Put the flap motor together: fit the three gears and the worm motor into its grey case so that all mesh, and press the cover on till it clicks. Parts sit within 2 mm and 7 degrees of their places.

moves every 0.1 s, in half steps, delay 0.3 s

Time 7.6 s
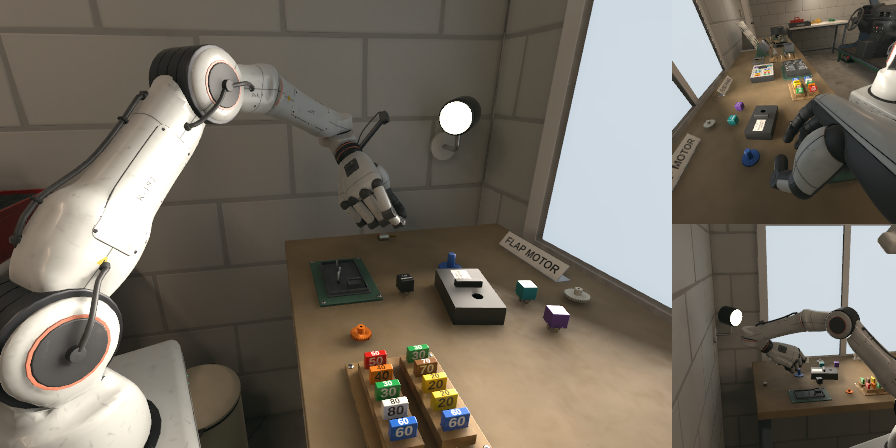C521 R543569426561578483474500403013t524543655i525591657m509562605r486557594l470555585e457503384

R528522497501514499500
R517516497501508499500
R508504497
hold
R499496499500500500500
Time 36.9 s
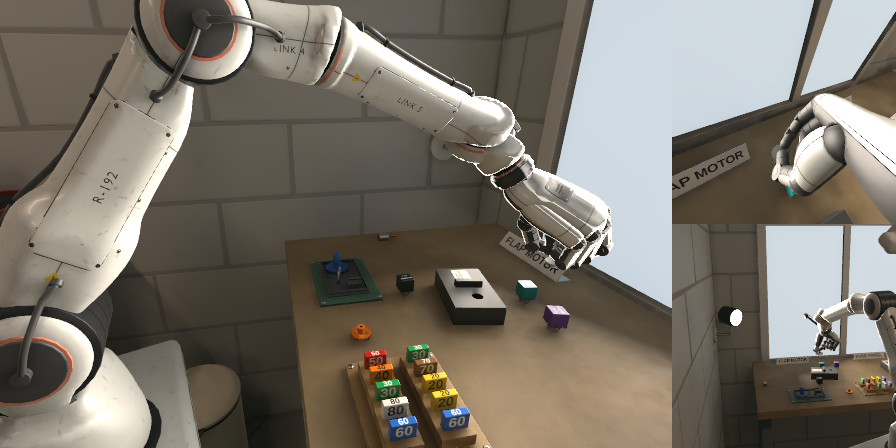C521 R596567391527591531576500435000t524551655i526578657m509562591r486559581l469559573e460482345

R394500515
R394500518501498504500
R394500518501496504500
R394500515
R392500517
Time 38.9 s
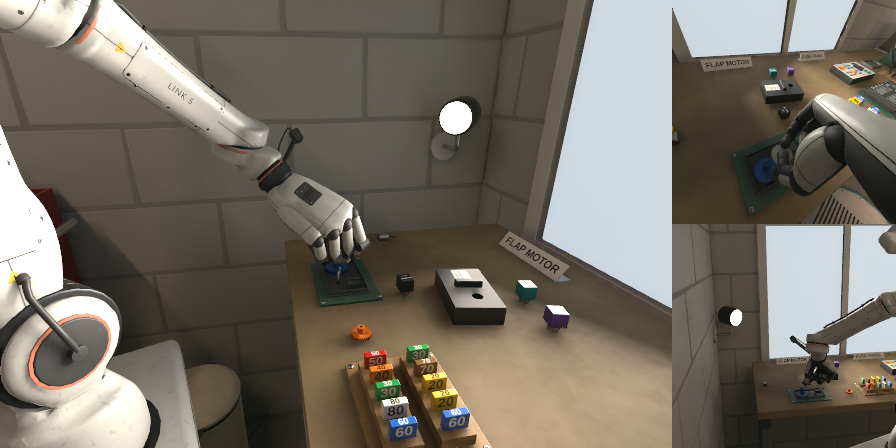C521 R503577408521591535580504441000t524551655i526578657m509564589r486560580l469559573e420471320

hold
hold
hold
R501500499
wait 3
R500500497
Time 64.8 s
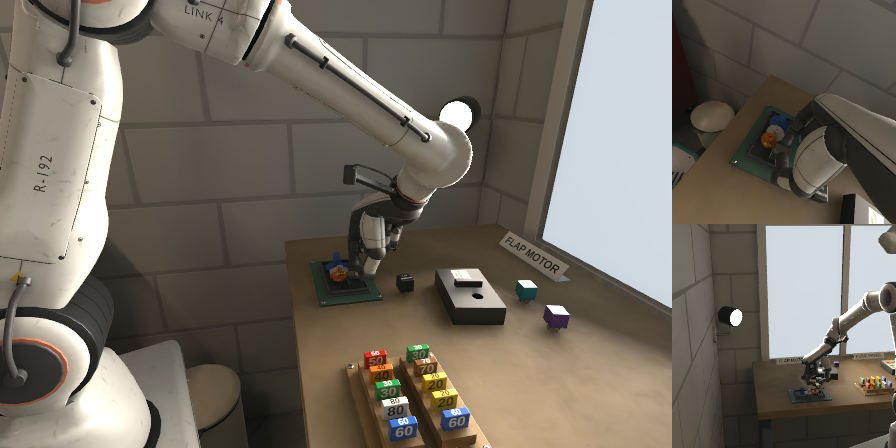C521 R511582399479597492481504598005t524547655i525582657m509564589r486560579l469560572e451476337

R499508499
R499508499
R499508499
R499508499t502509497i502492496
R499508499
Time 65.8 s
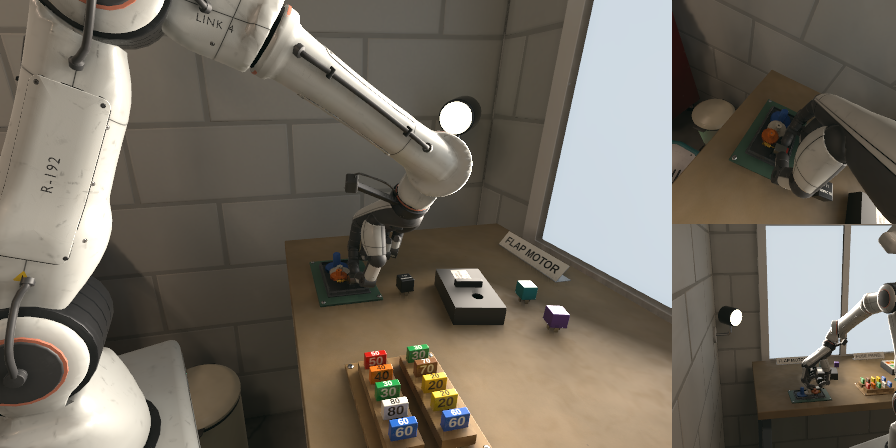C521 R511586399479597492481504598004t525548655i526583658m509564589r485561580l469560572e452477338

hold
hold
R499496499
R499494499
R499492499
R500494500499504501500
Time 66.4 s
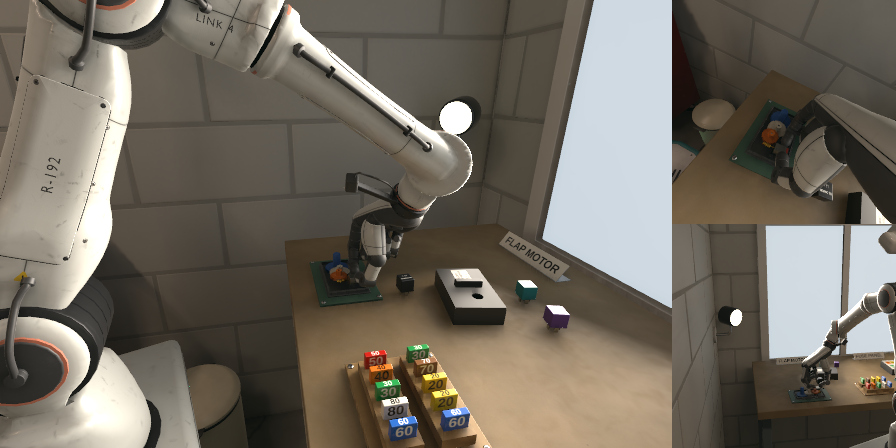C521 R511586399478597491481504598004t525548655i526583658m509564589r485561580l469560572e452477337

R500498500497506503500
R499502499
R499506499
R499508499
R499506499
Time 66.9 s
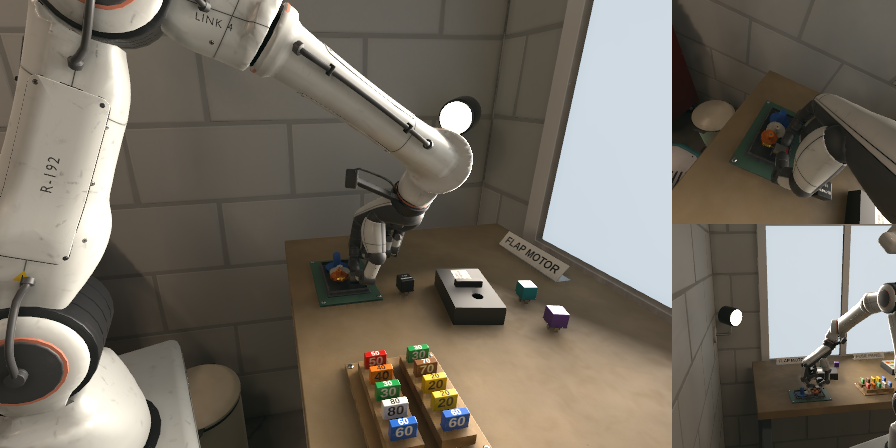C521 R511585399477597491483505598004t525548655i526583658m509564589r485561580l469560572e452477338

R499498499
hold
hold
hold
hold
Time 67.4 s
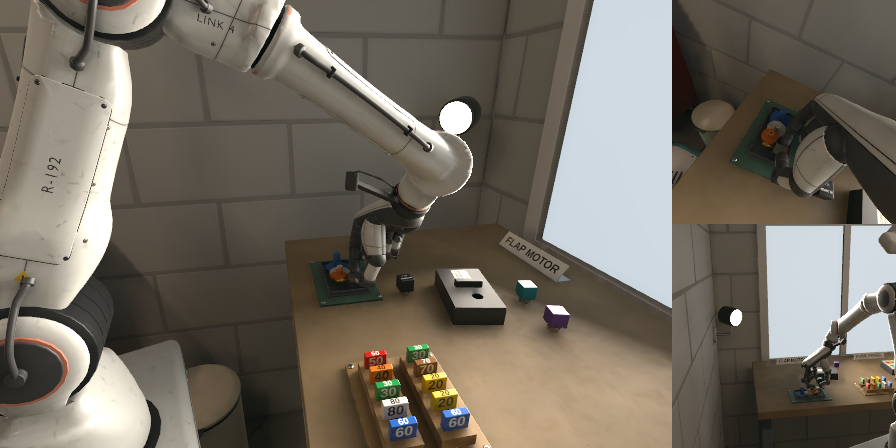C521 R511586399477597491483505598004t525548655i526582658m509564589r485561580l469560572e453477338

hold
R499496499
R499494499
R499492499
R500494500496500501500
R500498500494500503500
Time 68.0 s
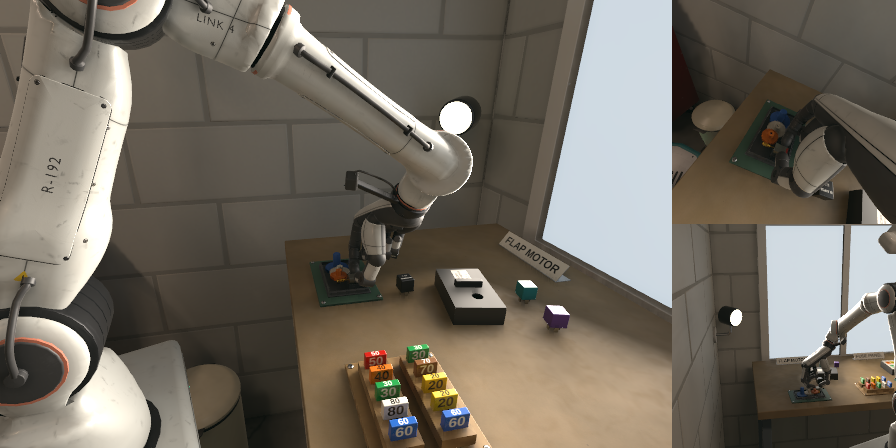C521 R511586399477597491483505598004t525548655i526583658m509564589r485561580l469560572e452477338

R500504500
R499506499
R499506499
R499506499
R499498499
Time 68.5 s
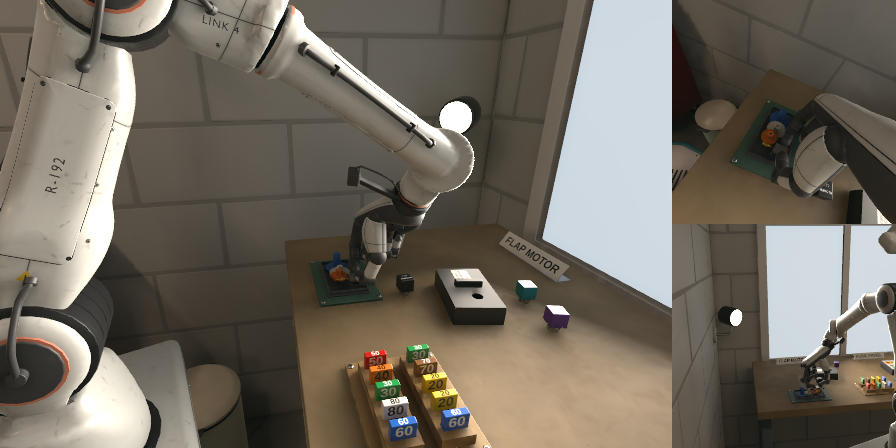C521 R511586399476596488483508598004t525548655i526583658m509564589r485561580l469560572e453478338

hold
hold
hold
hold
hold
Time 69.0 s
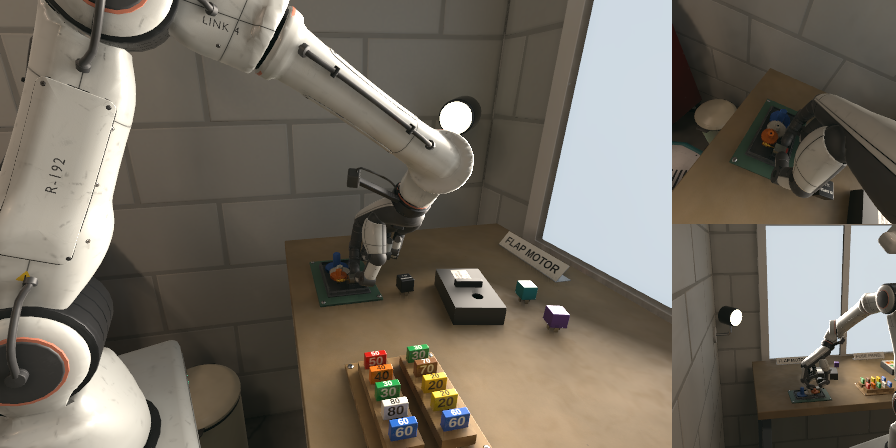C521 R511586399476596488483508598004t525548655i526582658m509564589r485561580l469560572e453478338

hold
R499496499
R499492499
R499492499499500501500
R500494500497500503500
R500500500497498503500
R499504499
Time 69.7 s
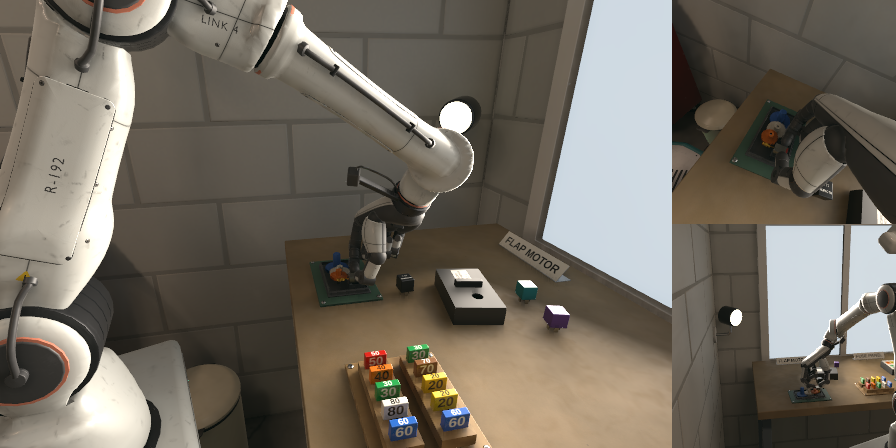C521 R511585399476596488483508598004t525548655i526583658m509564589r485561580l469560572e453478338

R499508499
R499508499
R499506499
R499498499
hold
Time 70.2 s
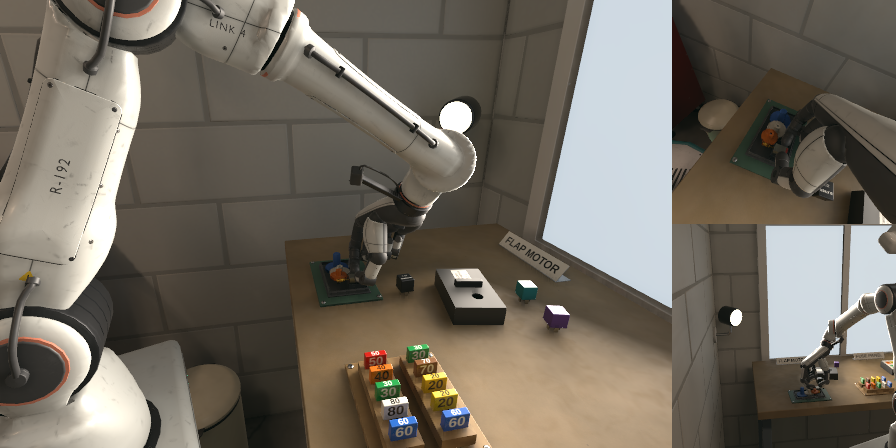C521 R512586399474596487482509598004t525548655i526582657m509564589r485561580l469560572e455478339

R499498499
hold
hold
hold
R499496499
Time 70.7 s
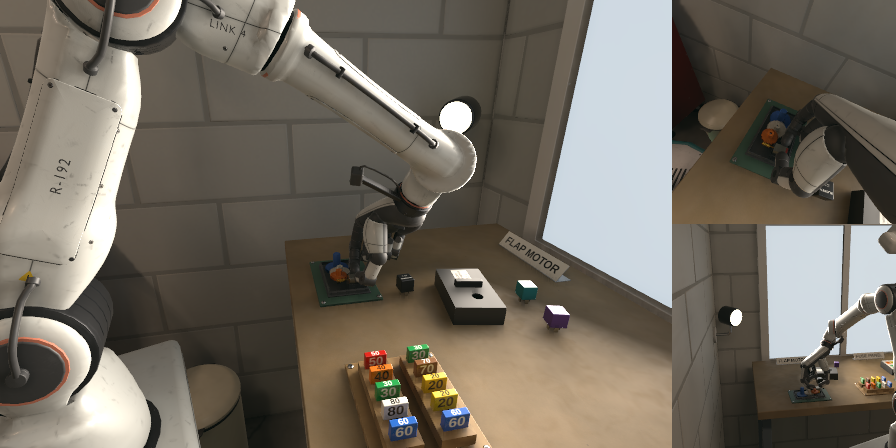C521 R512586399474596487482509598004t525548655i526582658m509564589r485561580l469560572e455478339

R499492499
R499492499499502501500
R499496499497502503500
R499500499497500503500
R500502500
R499506499
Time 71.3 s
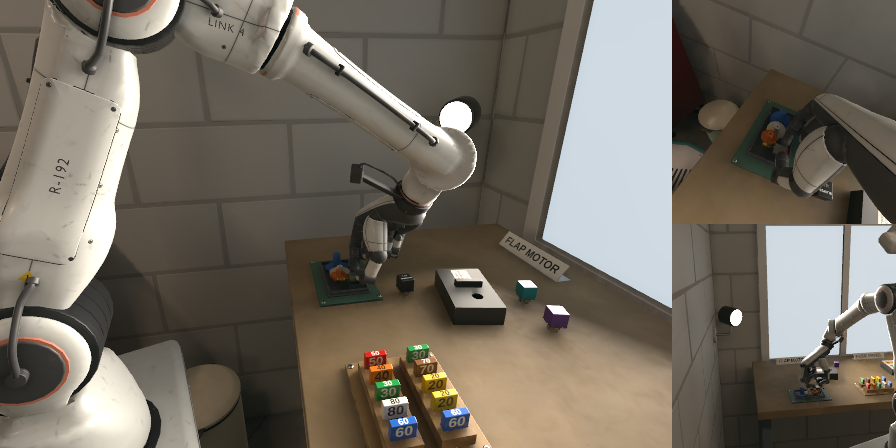C521 R511585399473595486483510598004t525548655i526582658m509564589r485561580l469560572e455478339

R499508499
hold
R499498499
hold
hold
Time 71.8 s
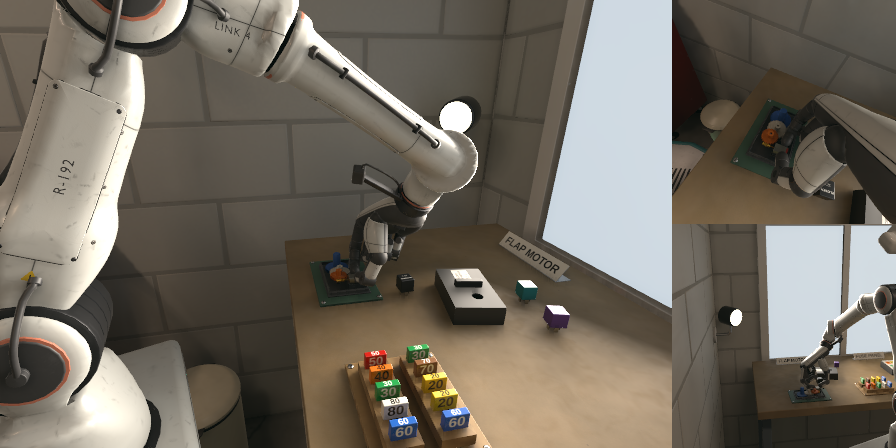C521 R511586399472595485483510598004t525548655i526582658m509564589r485561580l469560572e455479340

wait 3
R500498497
Rt501507497i500494497
Rt500502499i500498499
Rt500499500i500501500
Rt500498500
Rt500497500i500503500
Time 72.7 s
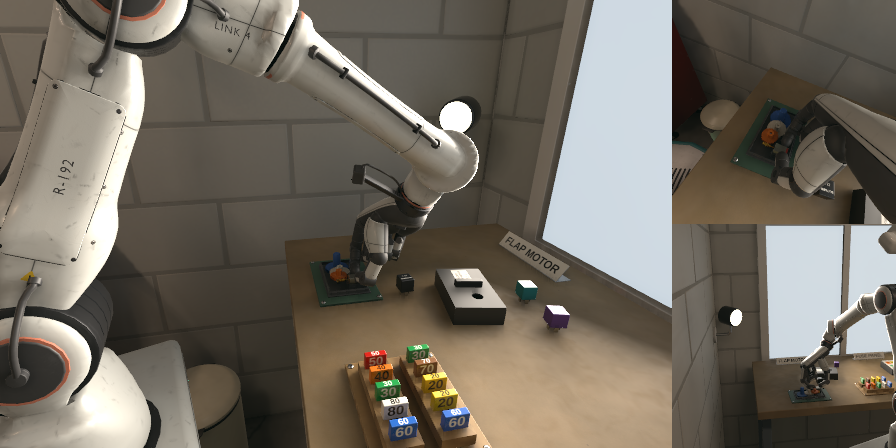C521 R511586399473595485483510598004t525548655i525582658m509564589r485561580l469560572e455479340

Rt500496500i500506500m500499503r500499502l500499502
Rt500495499i499508499m500499508l501498505
Rt500498500i499505499m500499508r500497509l502496506
Rt500499500m500500509r500498506l501499505
Rm500500508l500500505
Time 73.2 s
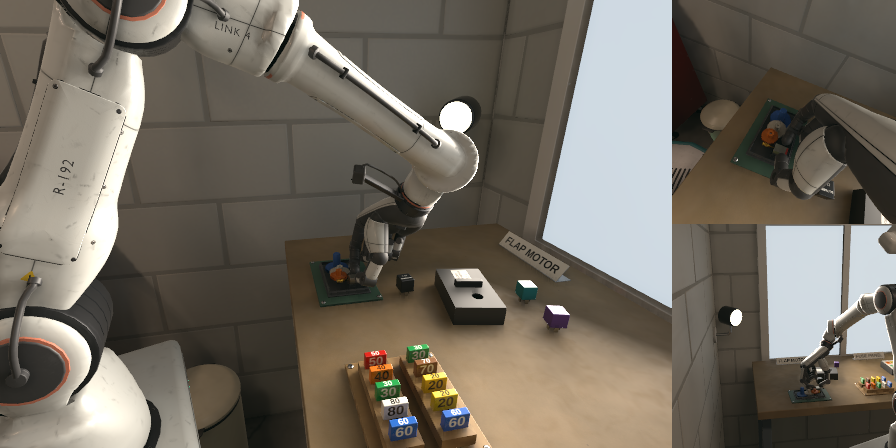C521 R511586399473595485483510598011t525543655i526589657m509563592r486560581l469558574e455479340

Rm500499507r500500503l500500504
Rm500500503
Rm500500502r500500503l501500502
Rr500500503l501500502
Rr500500503
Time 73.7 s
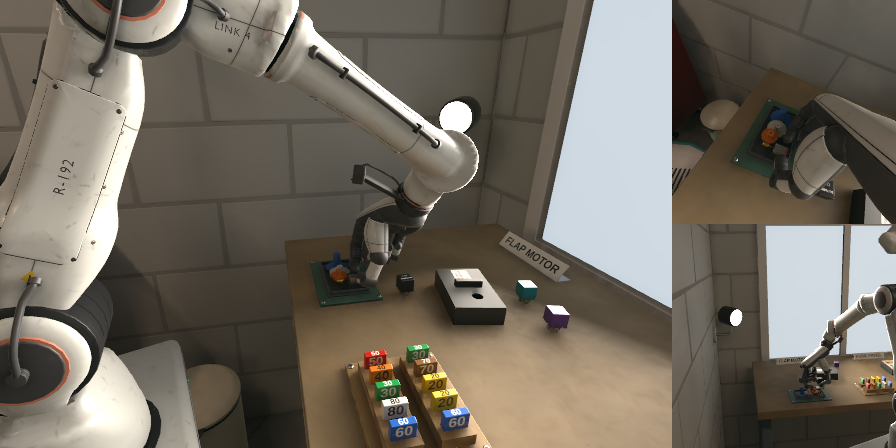C521 R511586399473595485483510598013t525542655i525591657m509562604r486557590l469556582e455479340

R499496499l501499501
R500480497501500501500
R504462496504500501500r500500501
R521446493506502500500
R542438489504504499500t500501500i500499500
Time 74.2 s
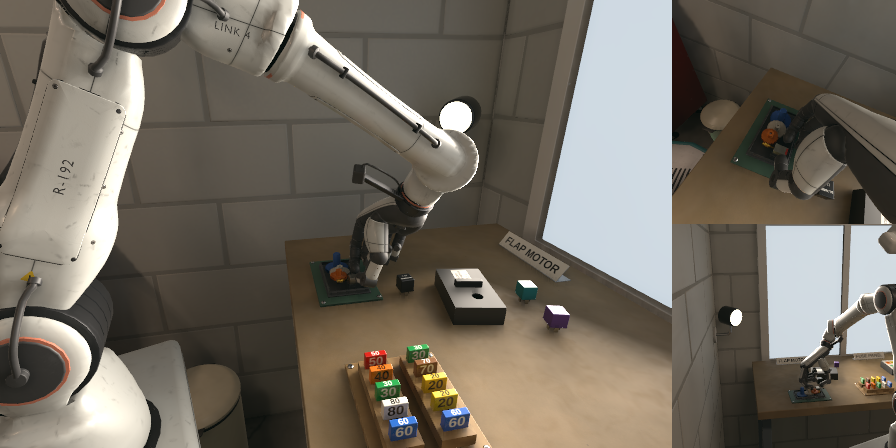C521 R511584399472595485483510598013t525542655i525591657m509562605r486557593l470556584e455479339

R566440485506504497500
R582452480504506496500
R592472476504510493500
R598490476506512492500
R598498476506512492500
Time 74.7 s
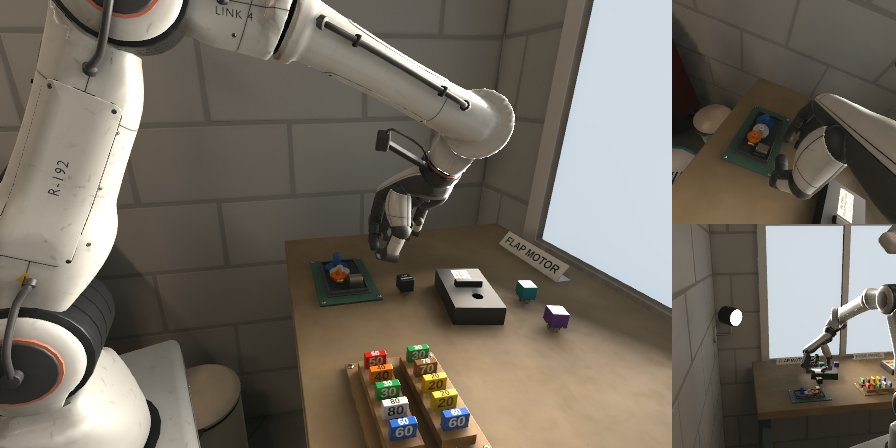C521 R525570396474596491486505599012t525543655i525590657m509562605r486557594l470555584e458480337

R598500476506512489500
R592502476506512489500
R583506479504510490500
R569512482503508492500
R555514487501506493500
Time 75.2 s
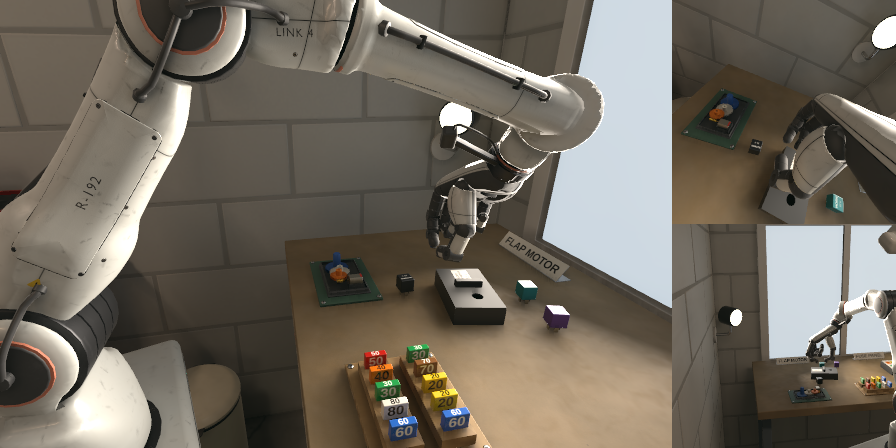C521 R552568390481598499498501600012t525543655i525590657m509562605r486557594l470555584e472487336

R540512492500504494500
R525510494
R511506497500502497500
hold
R499498499
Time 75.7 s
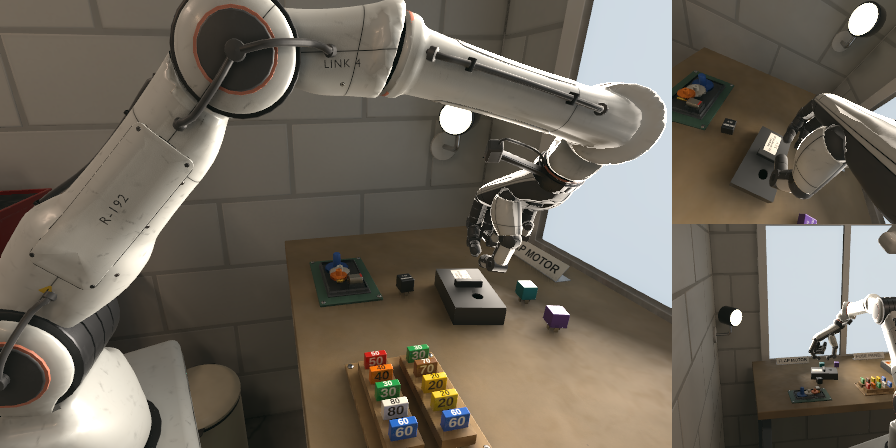C521 R566571387485599501502500600012t525543655i525590657m509562605r486557594l470555584e480493335

hold
R497500500
R492514500
R483528500
R480534500
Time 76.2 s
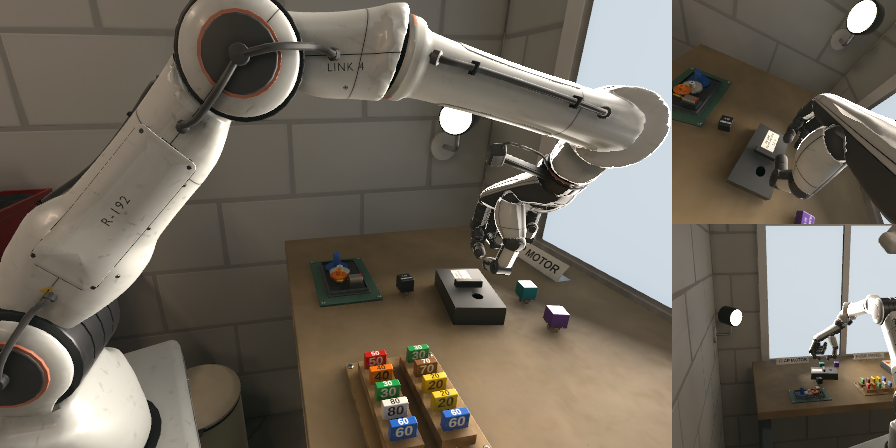C521 R567572387486599501503500600012t525543655i525590657m509562605r486557594l470555584e480493335

R480530500t500502500i500497500
R483524500t500504500i501495500
R486520500t500504500i501495500
R492510500t500504500i501495500
Ri500495500
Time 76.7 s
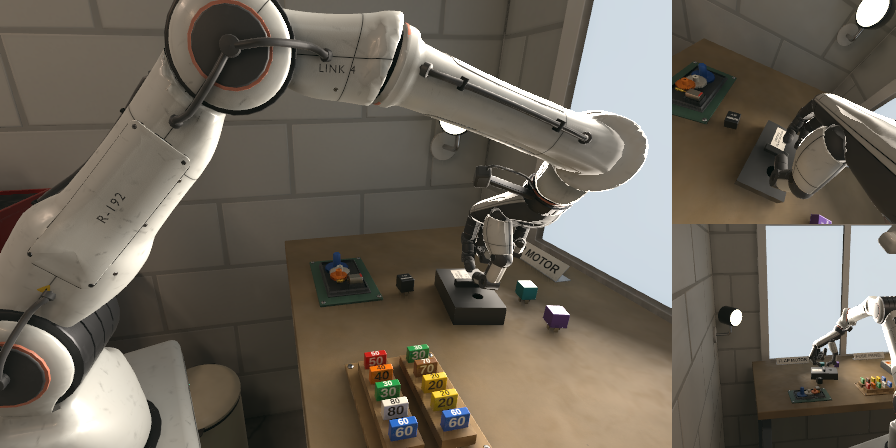C521 R562580387486599501503500600009t525545655i525588657m509562605r486557594l470555584e478492335

Rt500503500i500495500
Rt500503500i500495500
Rt500504500i501495500
Rt500504500i500498500
Rt500503498i500497498m500500499r500500499l500500499
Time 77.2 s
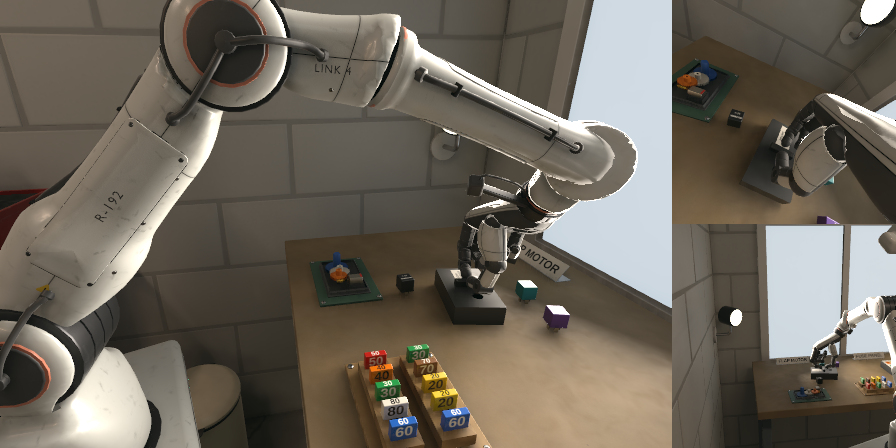C521 R562581387486599501503500600000t525550655i526580657m509562605r486557594l470555584e478491335

Rt501506496i501493496m500500496r500500496l500500497
Rt501509495i502490494m500499495l501500496
Rt501509495m500500495r500500496l501501496
R499496499t501511495i502489494m500500495r500500496l501501496
R497480500m500500496r500501496
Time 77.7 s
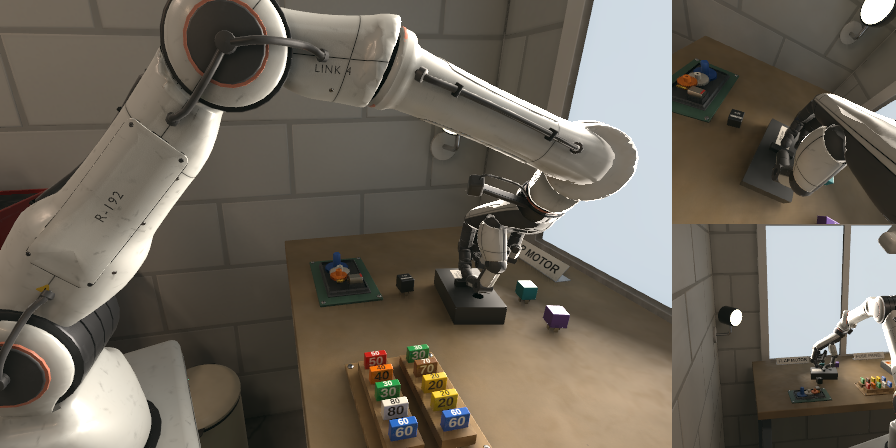C521 R562581387486599501503500600000t525551655i526578657m509562602r486557590l470556582e478491335

R494460500499502499500m500500496r500501496l501501497
R484452504499512499500m500500496r500501496l500501497
R472454508500524500500m500500496r500501496l500501497
R463460511500532500500m500500496r499501496l500501497
R458464511500536500500
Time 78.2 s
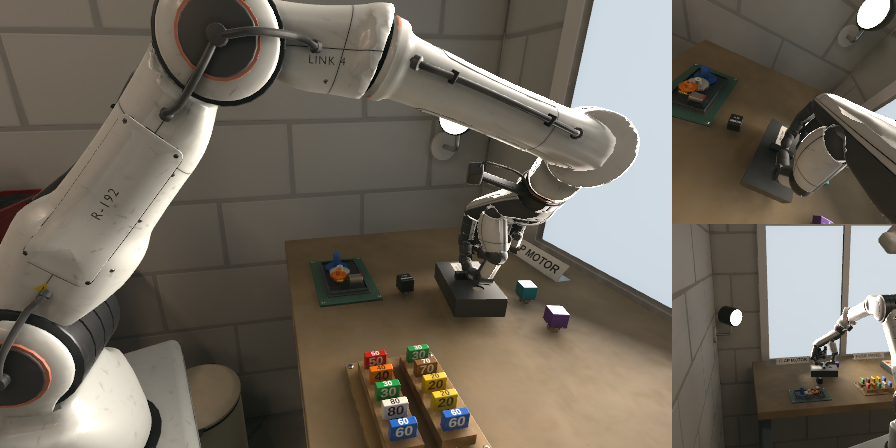C521 R560575387486599501507500600000t525551655i526578657m510562595r486558584l470557576e474488335

R460470511500536500500m500501497r499502498l500501498
R463476511499536499500
R467484510499536499500
R470488507500534500500
R475492506500534500500
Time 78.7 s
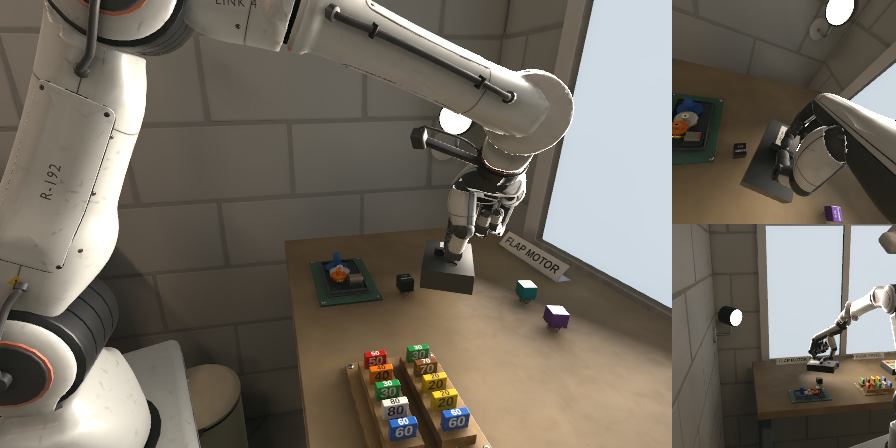C521 R550567391487599505539500592000t525551655i526578657m510563589r485560580l469559573e455477332

R477496506499536499500
R477498506499536499500
R475498506499536499500
R476498504499534499500
R476498507499534499500
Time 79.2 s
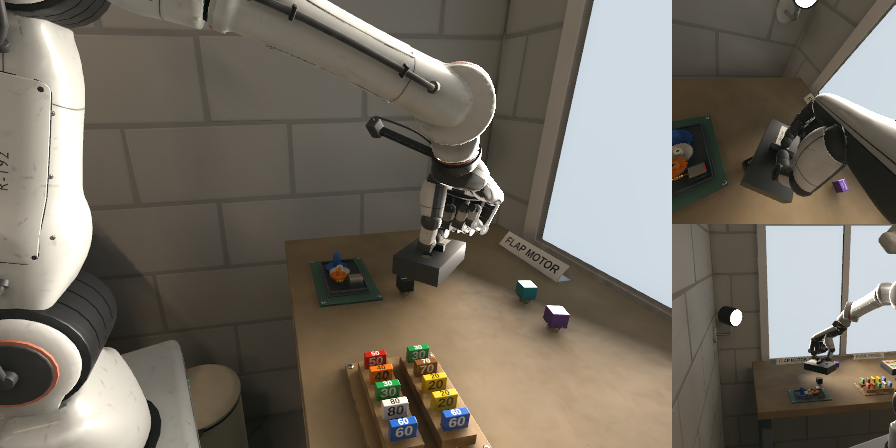C521 R544566393489599510568500574000t525551655i526578657m510563589r485560580l469559572e439473330

R476498507499536499500
R477498506499536499500
R477498506497536500500
R477498506497534500500
R477498506499536499500
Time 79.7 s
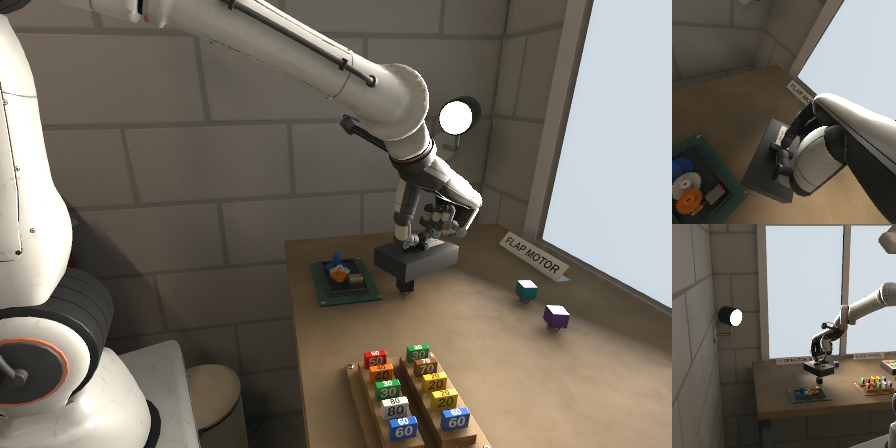C521 R538566395494599513588500547000t525551655i526578657m510563589r485560580l469559572e427471327

R477498506500536500500
R479498507500536500500
R477500506497536500500
R479498507497536500500
R479498507499538501500
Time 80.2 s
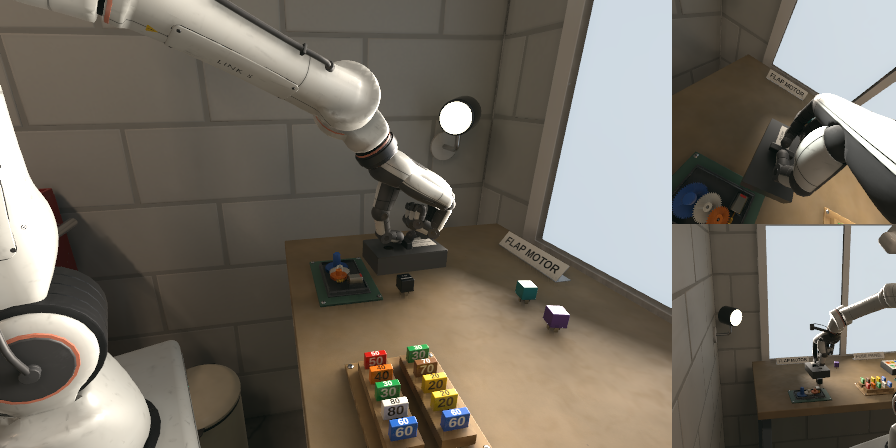C521 R533565397498599514598500519000t525551655i526578657m510563589r485560580l469559572e421471324

R479498507499538501500
R477498506497536500500
R477500506497536500500
R477500508499536501500
R477500508499536501500
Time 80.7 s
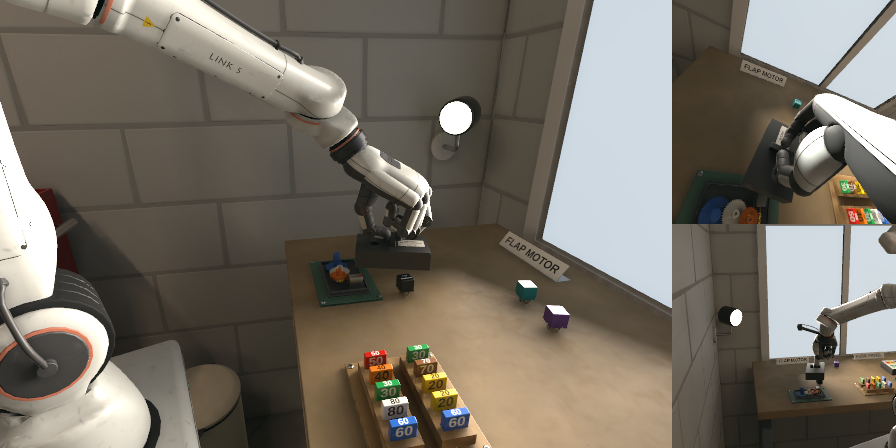C521 R526565399503599514598499482000t525551655i526578657m510563589r485560580l469559572e421471324

R477500506499538501500
R477500506499538501500
R476500507499536501500
R476500507500536503500
R476502507500538503500
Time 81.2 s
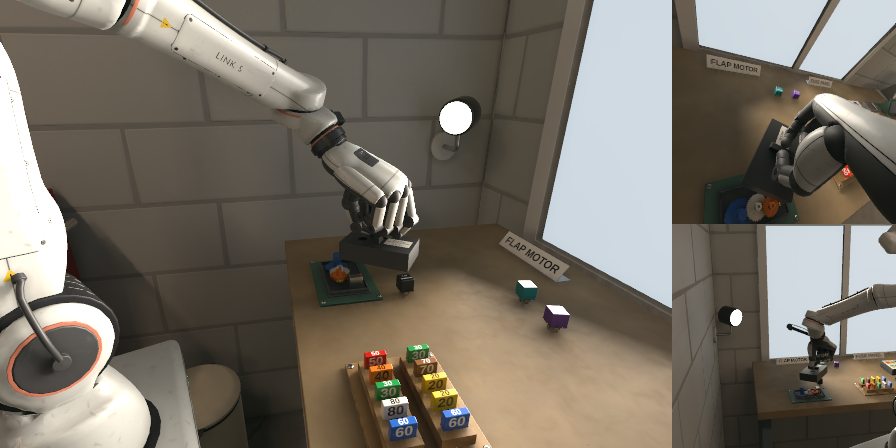C521 R521565401508599512588499452000t525551655i526578657m510563589r485560580l469559572e424471327

R477502506499538501500
R476502507499536501500
R476502507500536503500
R476504507499536504500
R475504508499536504500
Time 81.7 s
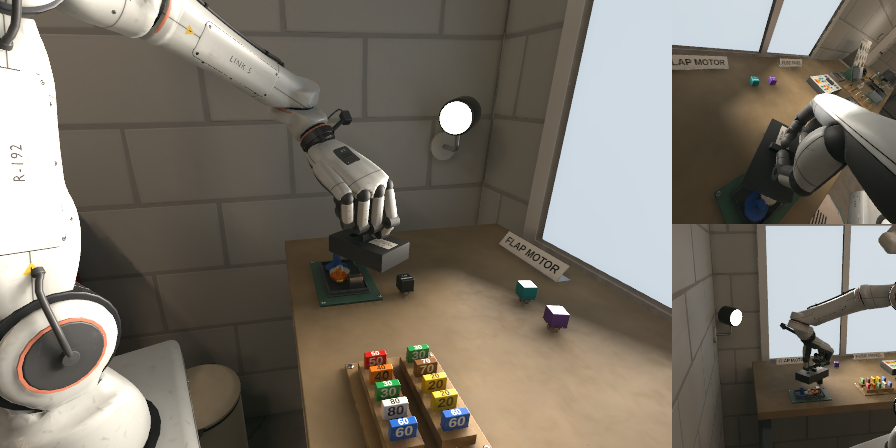C521 R515565404513599509564499423000t525551655i526578657m510563589r485560580l469559572e430472337

R473506510500538503500
R472508508500536503500
R473510507500532503500
R476508507500526503500
R480508506500522503500
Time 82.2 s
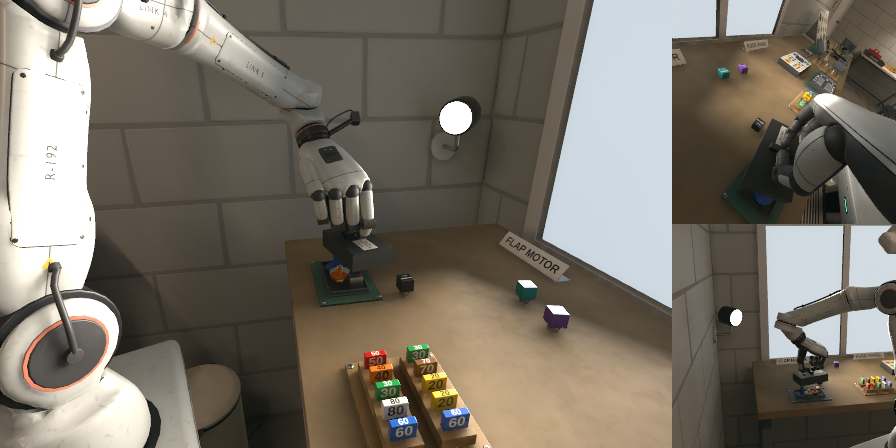C521 R508566406514599505535499406000t525551655i526578657m510563589r485560580l469559572e434475347

R486506503501516501500
R490504501501512501500
hold
R499498499500502500500
R499498496
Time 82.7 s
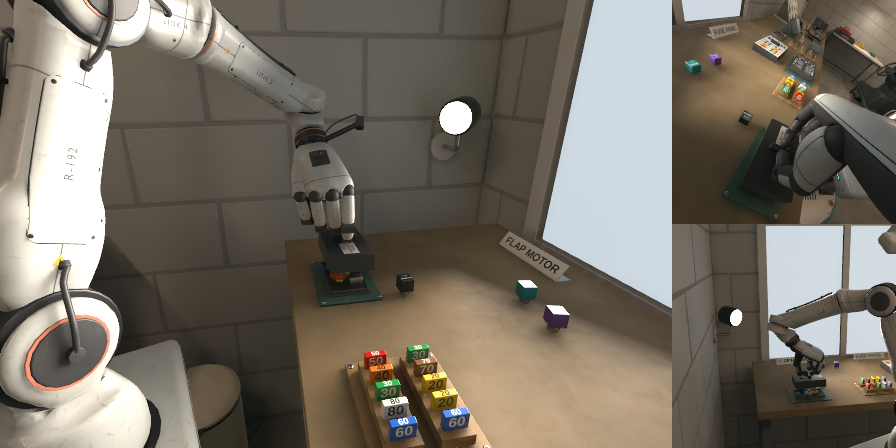C521 R504568408514599502517500401000t525551655i526578657m510563589r485560580l469559572e437477352

hold
hold
hold
R499504496
R499510493501500499500
R500518494
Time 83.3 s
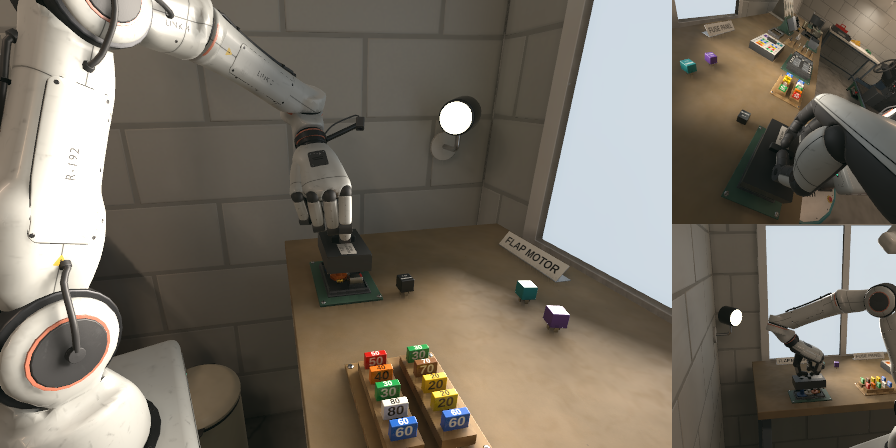C521 R504568408514599502516500401000t525551655i526578657m510563589r485560580l469559572e437477352

R500524497
R500530497
R497530497
R500524497
R500516497
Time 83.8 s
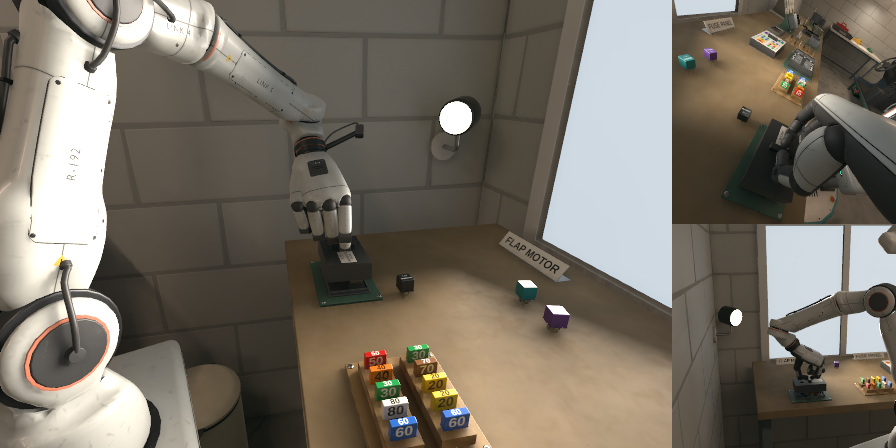C521 R504573408515599502516500401000t525551655i526578657m510563589r485560580l469559572e437477353

R500512497
R499510496
R500512497
R500514497
R500520497
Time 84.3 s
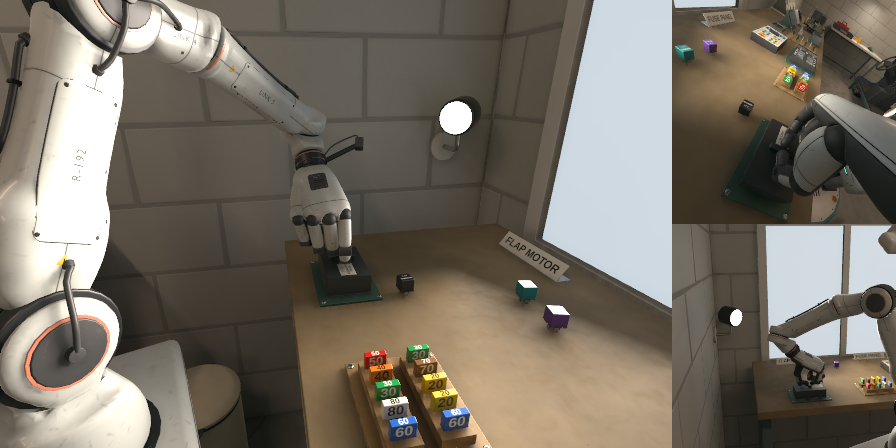C521 R503579407515599503516500401000t525551655i526578657m510563589r485560580l469559572e438478355

R500524497
R500528497
R500528497
R499530496
R497534497
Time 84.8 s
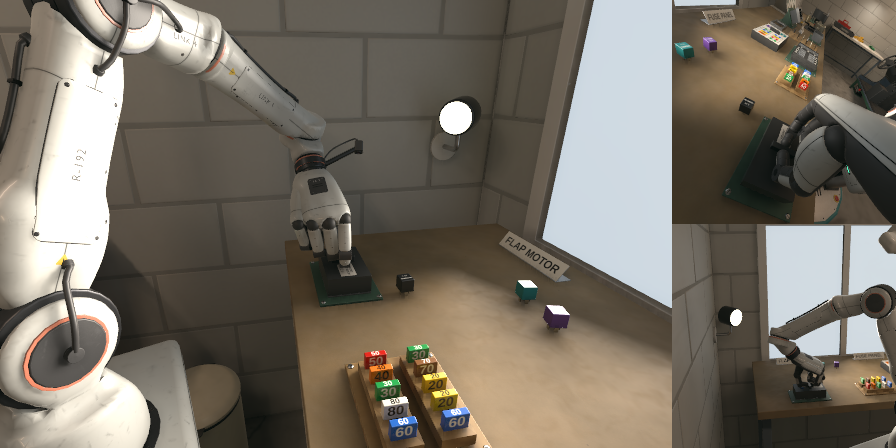C521 R504581408515599503516501401000t525551653i526579656m510563589r485560580l469559572e439478355

R499536499
hold
R500534497
R500534497
hold
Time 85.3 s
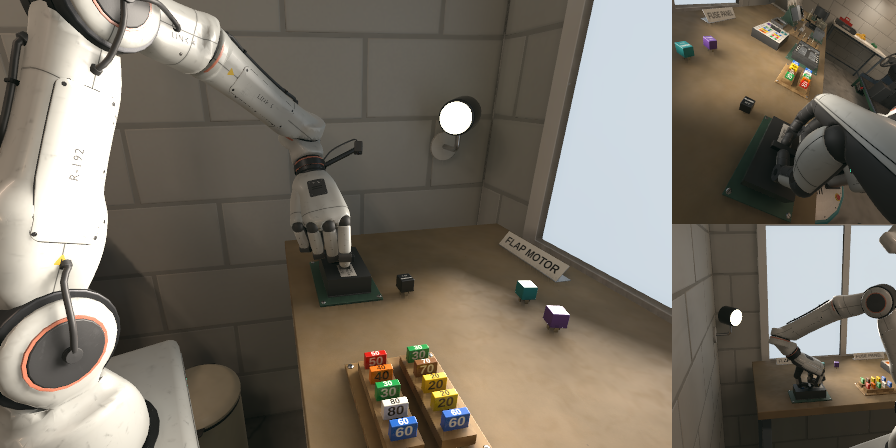C521 R503582408516599505516502401000t525551652i526579655m510563589r485560580l469559572e438478355

R500526497
R500520497
R500512497
R500506497
R500500497
R500494497
R500494497
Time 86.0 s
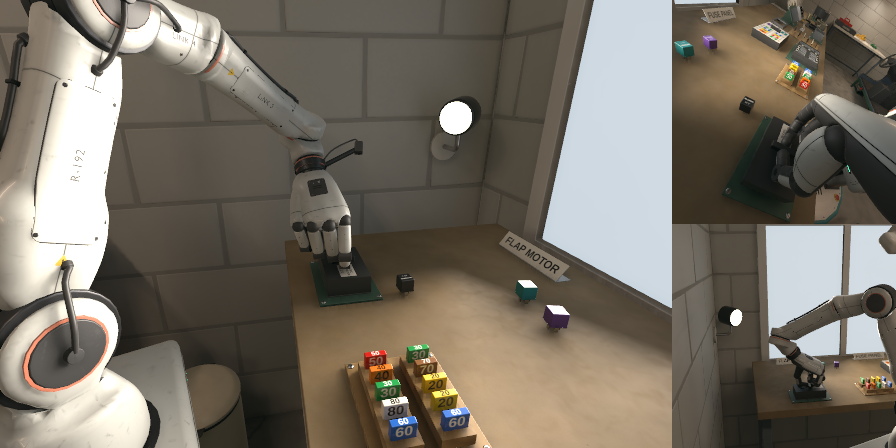C521 R503582408515599504516502401000t525551653i526579656m510563589r485560580l469559572e438478355

hold
hold
Rt501506498i501494497m500501500
R500498497t500500499i500499500m500500501
Rt500499500i500501500m500499500
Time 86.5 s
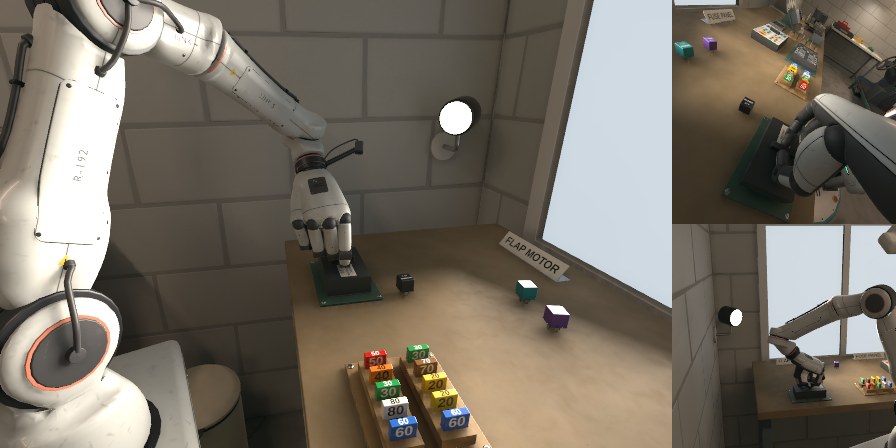C521 R504581407515599502516500401000t524550654i526579657m510563589r485560580l469559572e438478355

Rt500498500i500502500m500499500
Rt500498500i500502500
R499496499t500498500i499503500
R499482499t500492500i499510499m500499506r500499502l501498504
R499464499t500499500i499503499m500499508r500498509l500498504
R497442497t500495500i499506499m499500509l501497505
R492426497t500491501i499508500m499500509r500499504l501499506
R484418496t498486504i498514500m499500507r500500503l501499505
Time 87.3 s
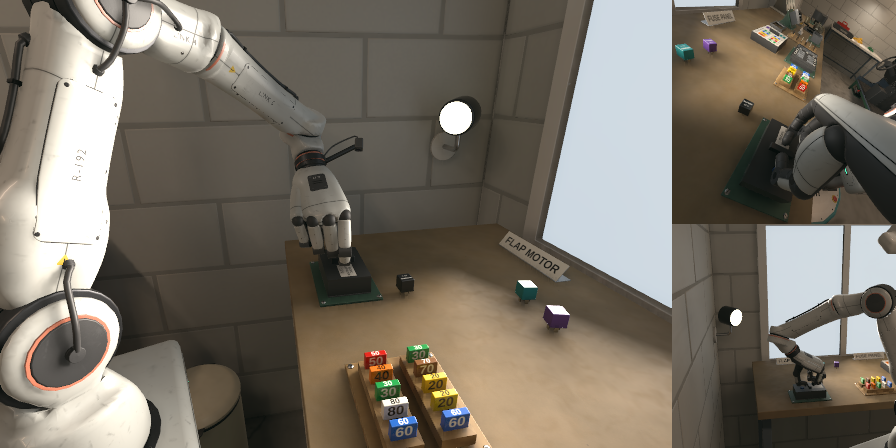C521 R503577407515599503516500401010t524543655i525588657m510561595r486559583l469557576e438477354

R479420496t498489505i498512503m500500503r500500503l501500505
R479432496t499495502m500501502r500500503
R483446497r500500503l500500502
R489462497m500500502
R493472496r500499502l500500501
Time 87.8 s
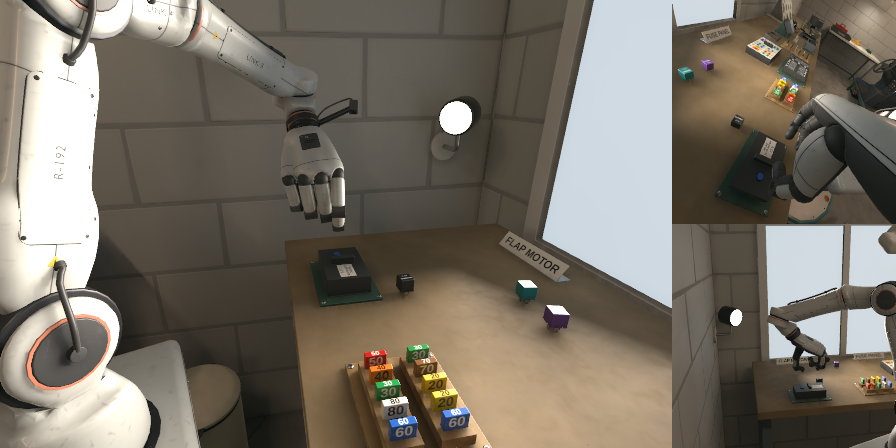C521 R499557407515599503516501401030t522530659i523602659m509562604r486558591l470556583e433475347

R497486497
R499496499
R499500499
hold
hold
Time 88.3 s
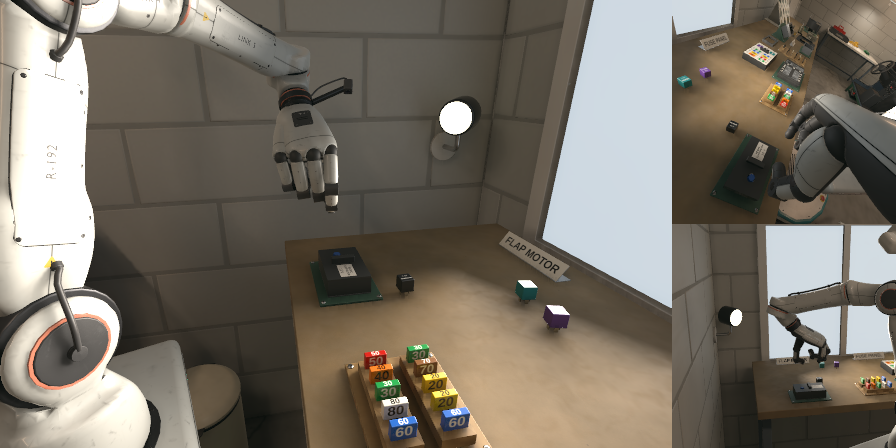C521 R497551407515599503516500401031t523530658i523603659m509562606r486557594l469556585e432474346

hold
hold
R501500496
hold
hold
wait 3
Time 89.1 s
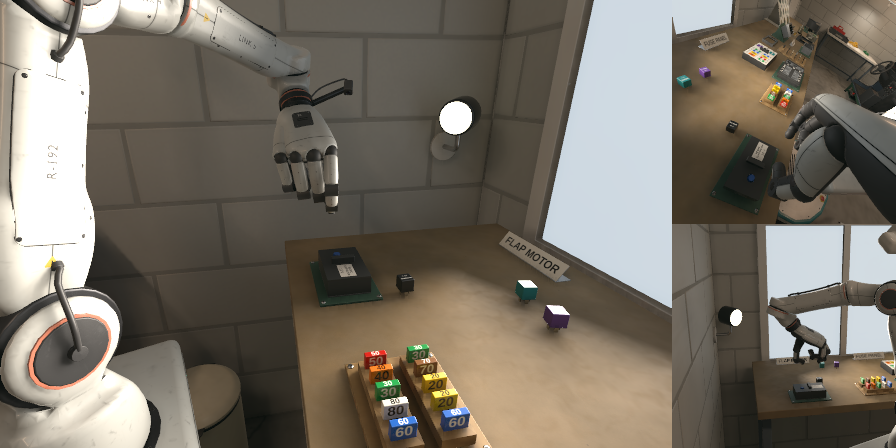C521 R498551406515599503516500401031t523530658i523603659m509562606r486557594l469556585e432474346

hold
hold
hold
hold
hold
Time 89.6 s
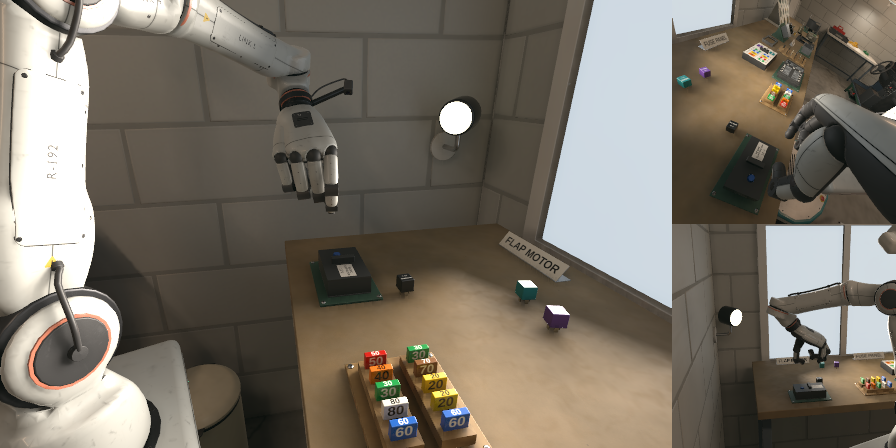C521 R498551406515599503516500401031t523530658i523603659m509562606r486557594l469556585e432474346

hold
hold
hold
hold
hold
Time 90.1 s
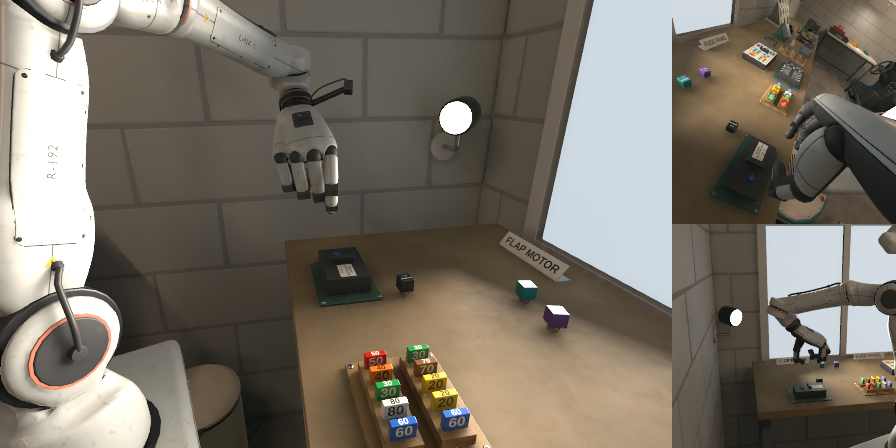C521 R498551406515599503516500401031t523530658i523603659m509562606r486557594l469556585e432474346

done
